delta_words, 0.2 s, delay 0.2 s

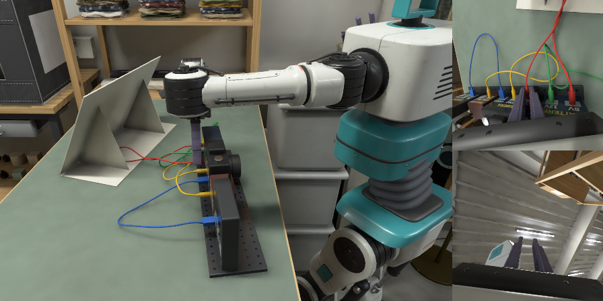R 420 143 1038, -39 -92 -6, -91 38 15, 26. L -81 493 786, 4 91 -41, -13 41 90, 11. Base. Camera 549, 0 51 86, 100 -1 0

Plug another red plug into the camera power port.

R right 1 tipaway 0 L right 14 down 2 away 2 tipaway 1 ccw 2 tipright 3 close 11 B500500500
